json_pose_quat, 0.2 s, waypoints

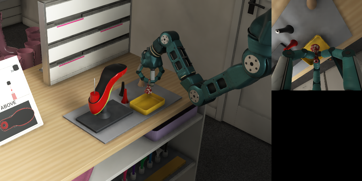R 555 -209 1004, 0 0 -100, -100 -3 0, 16, tips 0 -14 136, 19 11 137, -12 7 136. Base. Camera -67 1321 1955, 35 -78 -52, -90 -44 5
{"arm": {"position": [0.555, -0.209, 1.004], "rotation": [0.001, 0.717, -0.697, 0.001], "gripper": 0.016, "thumb": [0.000, -0.014, 0.136], "index": [0.019, 0.011, 0.137], "middle": [-0.012, 0.007, 0.136]}, "base": [0.000, 0.000, 0.000]}

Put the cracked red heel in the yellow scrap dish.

{"arm": {"position": [0.555, -0.209, 1.003], "rotation": [0.000, 0.718, -0.696, 0.002], "gripper": 0.001, "thumb": [0.000, -0.012, 0.135], "index": [0.014, 0.007, 0.134], "middle": [-0.008, 0.004, 0.133]}}
